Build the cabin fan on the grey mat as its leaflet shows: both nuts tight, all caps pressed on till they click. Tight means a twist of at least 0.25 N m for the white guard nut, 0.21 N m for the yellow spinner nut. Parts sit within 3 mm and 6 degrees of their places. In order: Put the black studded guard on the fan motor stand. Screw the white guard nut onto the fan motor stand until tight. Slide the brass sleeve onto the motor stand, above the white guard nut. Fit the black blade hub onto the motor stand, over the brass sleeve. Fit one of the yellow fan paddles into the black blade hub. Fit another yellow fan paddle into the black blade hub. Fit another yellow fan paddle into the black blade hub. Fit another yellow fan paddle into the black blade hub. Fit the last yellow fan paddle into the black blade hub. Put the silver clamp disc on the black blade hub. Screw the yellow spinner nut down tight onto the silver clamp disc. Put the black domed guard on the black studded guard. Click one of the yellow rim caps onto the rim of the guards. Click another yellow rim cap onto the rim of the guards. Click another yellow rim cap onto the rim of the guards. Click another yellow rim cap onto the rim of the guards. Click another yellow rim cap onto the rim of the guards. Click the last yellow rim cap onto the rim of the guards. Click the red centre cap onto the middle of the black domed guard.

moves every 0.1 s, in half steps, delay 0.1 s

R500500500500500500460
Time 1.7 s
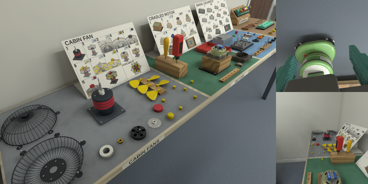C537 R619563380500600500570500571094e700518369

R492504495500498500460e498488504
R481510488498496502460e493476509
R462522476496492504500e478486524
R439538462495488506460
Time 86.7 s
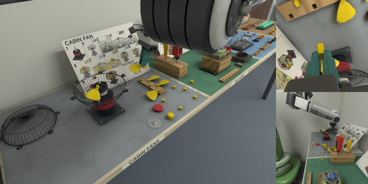C537 R496592431470594485544500410009e574515386

R410452435500520502500
R406466433500522502500
R404474431500522500500
R404476431498522500500
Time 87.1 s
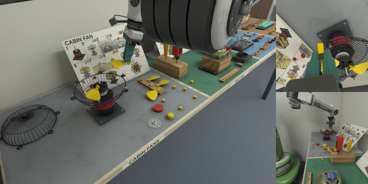C537 R477583417467594490530501405009e568507390

R404480431498522500500
R406484433500522502500
R412492435500520502500
R423504442500518500500e421468529
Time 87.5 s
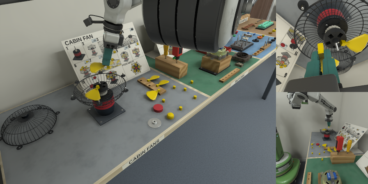C537 R457579403466594495515500401009e554499397

R447524461500514500500
R470540479500510500500
R489542493
R496532498
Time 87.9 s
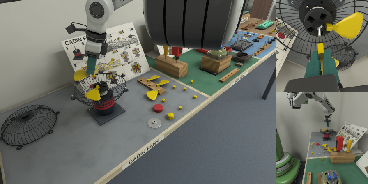C537 R448585396466594498505500400009e544499400

R502520500
hold
R502502500
R500500500
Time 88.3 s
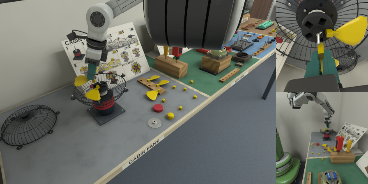C537 R448589396466594498505500400009e543501401

hold
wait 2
R502510500
R502520500
R500524498
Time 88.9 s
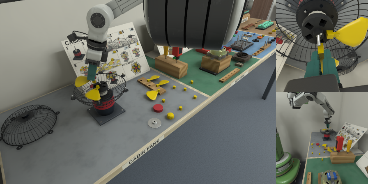C537 R448591396466594498505500400009e543502401

R500520498
R500512500
hold
hold
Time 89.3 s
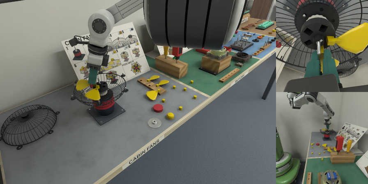C537 R448594396466594498505500400009e543504401

hold
R500506500
R500514500500500500510
R500512500500500500508
R500506500
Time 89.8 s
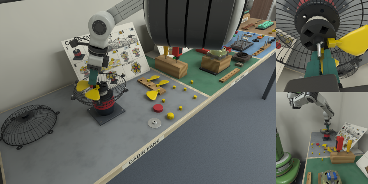C537 R448596396466594498505500400009e542506401

hold
hold
R500498498
hold
hold
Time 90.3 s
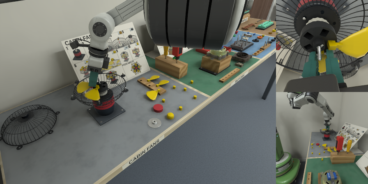C537 R448596396466594498505500400017e542506402

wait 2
R500484500
R502466500500504500506
R509446507500520500500
R525440516500540500500
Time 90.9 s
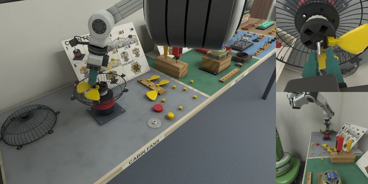C537 R448592396466594499503500400017e544501401

R555452535500564500500
R583476552500582500500
R602500564500592500500
R612514567500598500500
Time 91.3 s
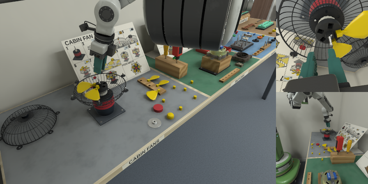C537 R461584404469594515455500411023e554490395

R616524567500602500500
R618528565500604500500
R619530563500602500500
R619534561500602498500
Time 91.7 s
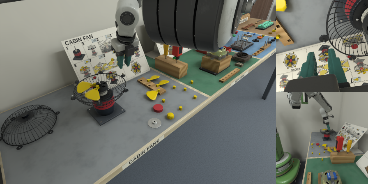C537 R485589418487594532407499464023e564491390

R615542559500602498500
R609554555500602498500
R596574545500602500500
R577590533500598500500
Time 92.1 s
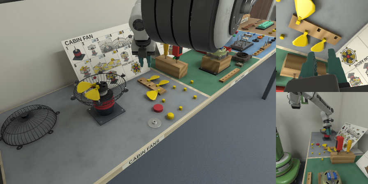C537 R509599431512594532407500536023e568501389

R550594521500578498500
R527586511500554498500
R513566507500528500500
R509544507500510500500
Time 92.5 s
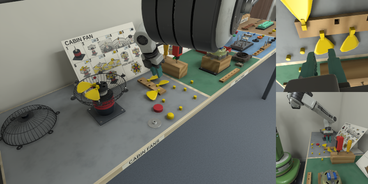C537 R518617435526594522436500576023e565516392

R506520505
hold
R500500500
hold
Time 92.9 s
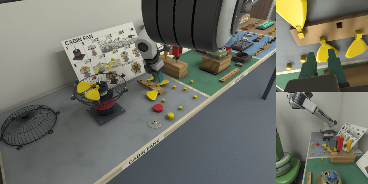C537 R519621436526594521437500578023e564518392

hold
R498514504
R495528506
R495534506
R498530502502500500477
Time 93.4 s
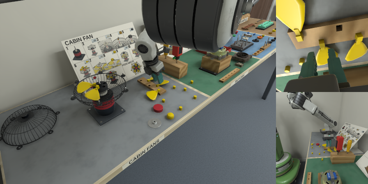C537 R519625437526594521437500578023e562522393

R498520500
R500508500500500500500
R500502500
hold
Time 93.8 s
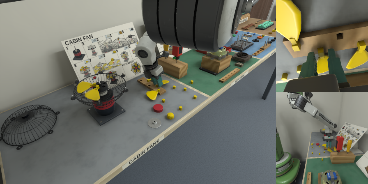C537 R519629437526594522437500578018e562524393

hold
hold
hold
hold
R500484500
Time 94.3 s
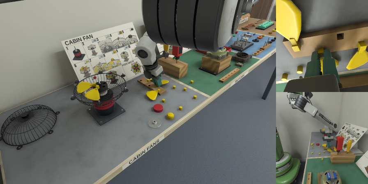C537 R519629437527594522437500578009e562524393

R500464500
R496432498
R493406493
R479390486
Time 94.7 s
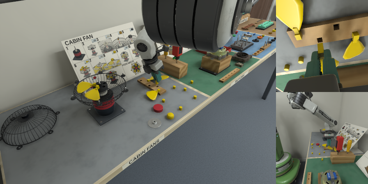C537 R518616436526594522437500577009e564515393

R460390476
R437402462
R422416452
R411434445
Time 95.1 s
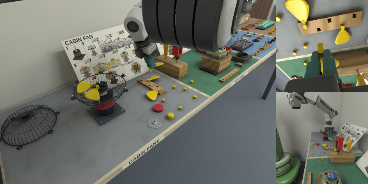C537 R506595429526594522437500577009e561502394

R403448441
R399456438
R396460436
R396464436
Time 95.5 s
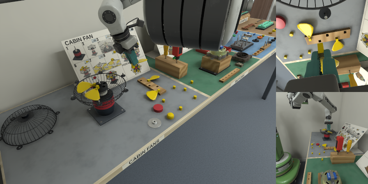C537 R485585416526594522437500578009e546498399

R397466438
R403474441
R413488446
R437514462
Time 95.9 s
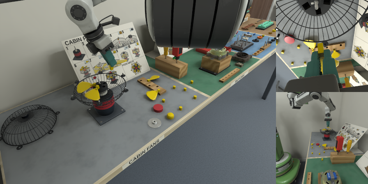C537 R465580404527594522437500578009e526497403

R466536479
R487542491
R496534498
R500520500
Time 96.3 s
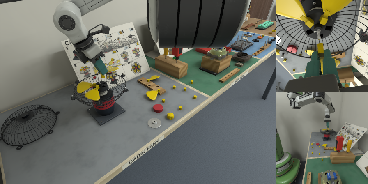C537 R460587401527594521437500578009e520502405

R502510500
hold
R500500500
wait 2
R500510500
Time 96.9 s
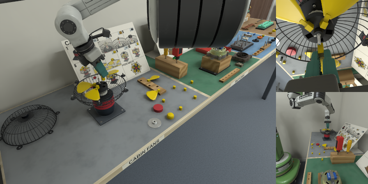C537 R460589401526594521437500578009e520503405

R500520500500502500500
R500524500
R500520500
hold
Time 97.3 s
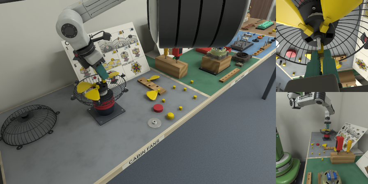C537 R460593401527594521438500578009e519506405

R500504500
hold
hold
hold
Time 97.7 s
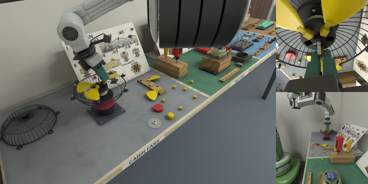C537 R460594401527594521438500578009e519507405

R500506500
R500512500500500500510
R500512498500500500508
R500506498
hold
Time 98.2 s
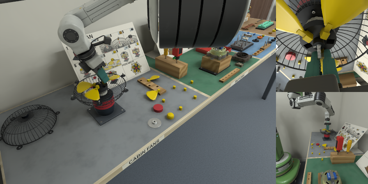C537 R460596401527594521438500578015e519508405

R500500500
hold
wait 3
R500482500
R502466502500500500506
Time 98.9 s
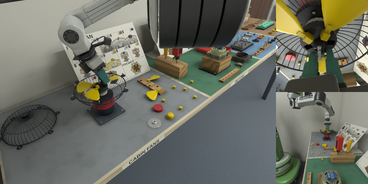C537 R460596401527594521438500578017e519507405

R511456511
R526456525
R550472549
R572494571
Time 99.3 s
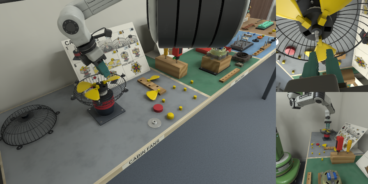C537 R464587404527594521437500578023e526501404

R586512587
R592518591
R592522591
R592528591
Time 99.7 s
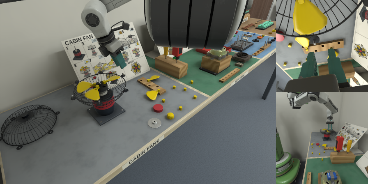C537 R482590422527594521438500578023e543501401

R590536589
R584544584
R573566573502498500500
R559586560
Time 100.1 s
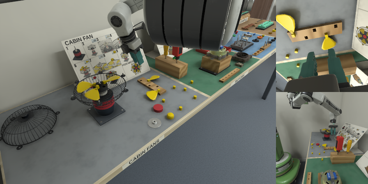C537 R500598441527594521438500578023e552508398

R539594538
R522588522
R511568511
R509546507
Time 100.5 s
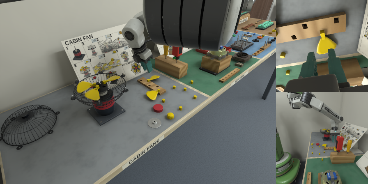C537 R507617448527594521437500578023e552520398

R506522505
hold
hold
hold
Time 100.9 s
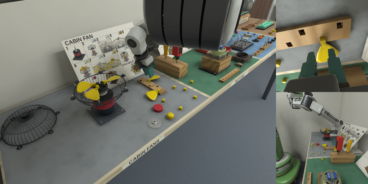C537 R508621449526594522437500578023e551522398

hold
R498512504
R495528508
R495534506
R498530502500498500477
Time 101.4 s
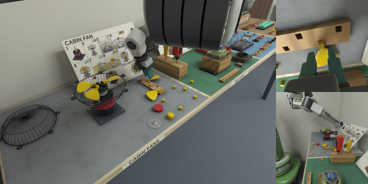C537 R508626450526594522437500578023e549525399

R500518500
R500510500500500500500
hold
hold
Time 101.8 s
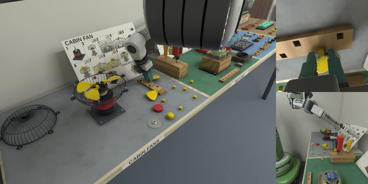C537 R508629450526594522437500577014e549527399

hold
hold
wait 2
R498484498
R498462498500498500500
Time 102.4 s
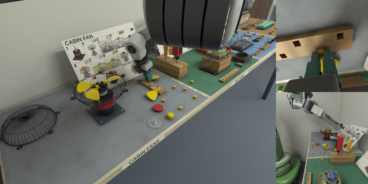C537 R508628450526594522437500577009e549526399

R494430497500486500500
R490404495500472500500
R478388482500460500500
R461388468498454500500
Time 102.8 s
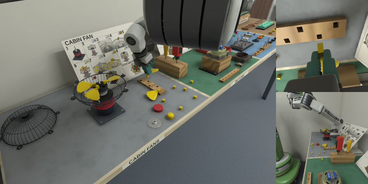C537 R506613450523594526427499568009e554513398

R440402452498450500500
R425418439498450500500
R412436427500450500500
R407450423500450500500
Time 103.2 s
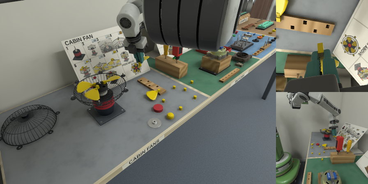C537 R493593439513594532407500538009e554499396

R405458419500450500500
R405460419500450500500
R403464417498450500500
R403466417498452500500
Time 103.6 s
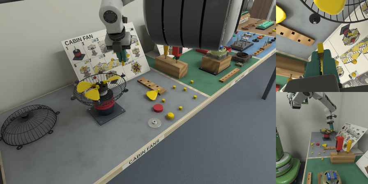C537 R473584421501594535400500502009e546493398

R409476419500454500500
R416488428500458500500
R441512448500468500500
R465534471500480502500
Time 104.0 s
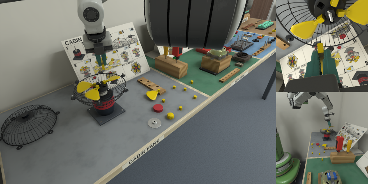C537 R455580406490594533404501470009e534492401

R487542487500490502500
R496536496
R500520500
R500508500
